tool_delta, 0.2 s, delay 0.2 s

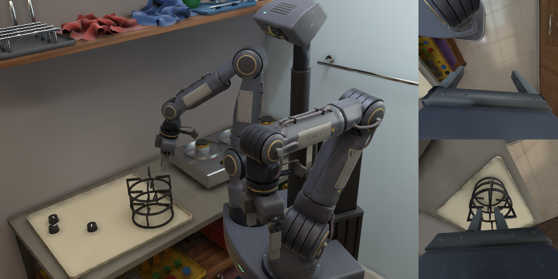R -203 770 1384, -25 97 -2, 10 0 -100, 27. L 84 613 770, 0 100 0, 30 0 -95, 110. Base. Camera 1781, -2 44 90, 100 5 0

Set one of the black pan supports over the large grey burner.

R502498501 L500500500500500500500 B500500500
